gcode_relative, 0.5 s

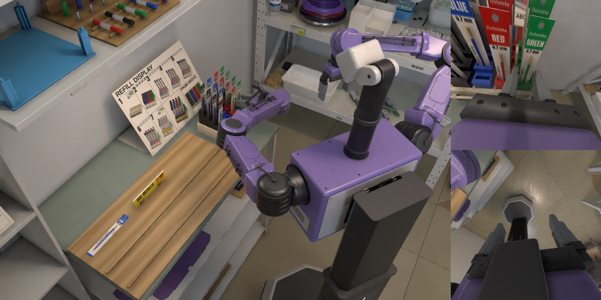R 383 -182 297, 0 0 -100, 0 -100 0, 94. L 685 34 109, 81 39 -43, 44 -90 0, 32. Base. Camera -520 662 1265, 62 -28 -73, -43 -90 -1

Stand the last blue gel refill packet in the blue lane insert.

T2 G91 G1 X-19.2 Y-11.8 Z11.4 A0.3 B-0.7 C0.6 S31.7
